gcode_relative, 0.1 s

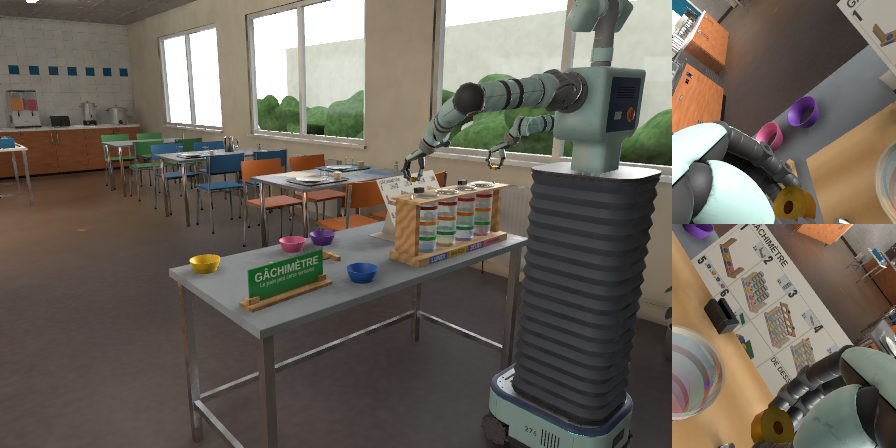R 442 -137 323, 0 0 -100, 96 28 0, 21, tips 13 23 104, 17 57 105, 3 57 104. L 445 389 331, 0 0 -100, -97 -26 0, 20, tips 13 -23 104, 18 -55 105, 3 -57 105. Base. Camera -754 1767 621, 74 -62 -25, -64 -77 -1

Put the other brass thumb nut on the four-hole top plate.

T1 G91 G1 X0.3 Y0.0 Z-4.6 A0.0 B0.0 C0.0 S6.0
T2 G91 G1 X1.0 Y1.0 Z-7.1 A0.0 B0.0 C0.3 S5.4
